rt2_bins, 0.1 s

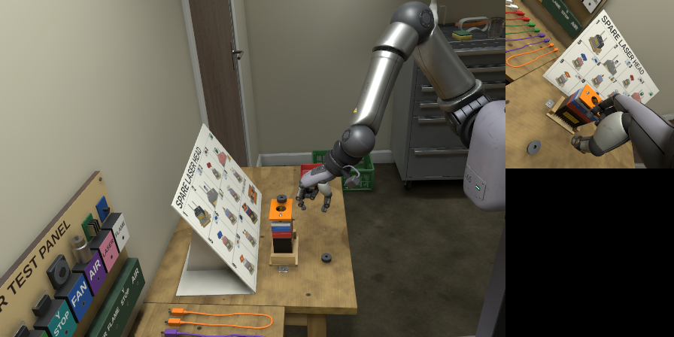R 477 -36 156, 0 0 -100, 95 -32 0, 22, tips 12 15 104, 13 64 105, 6 37 62, -8 34 55. Base. Camera 586 770 734, 3 -87 -49, -100 2 -10

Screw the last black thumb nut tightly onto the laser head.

0 124 131 111 128 128 136 184 128 128 128 128 128 128 128 128 128 128 128 128 128 128 128
